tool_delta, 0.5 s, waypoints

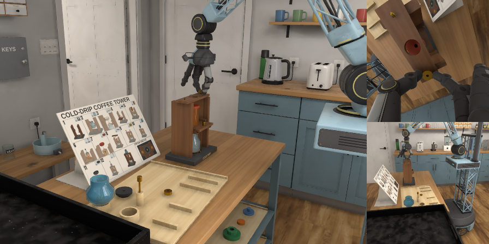R 84 258 1462, -1 100 2, -49 -2 87, 23, tips 0 -25 176, 30 113 167, 0 21 178, -30 104 171. Camera 1358, 0 28 96, 100 -1 0

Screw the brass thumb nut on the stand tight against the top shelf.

R498502501500498605485t500505499i500499501m500495499r500500500
